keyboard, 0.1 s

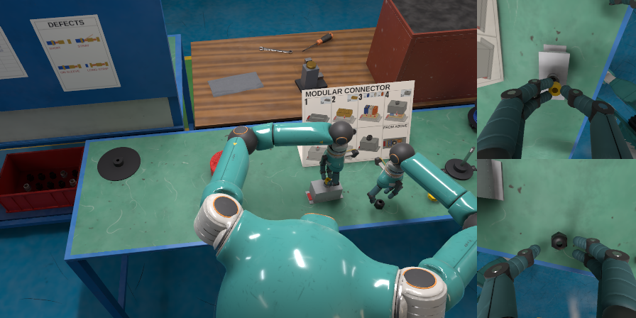R 475 1164 762, -1 100 1, 91 0 41, 50, tips 0 -34 146, 12 33 146, -12 33 146. L 290 1111 801, 0 100 -1, 21 -1 -98, 11, tips 0 14 145, 12 -13 146, -12 -14 146. Base. Camera 1221, -2 78 63, 100 2 0

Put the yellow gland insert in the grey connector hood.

L> d1 f1 w1 i1 x11
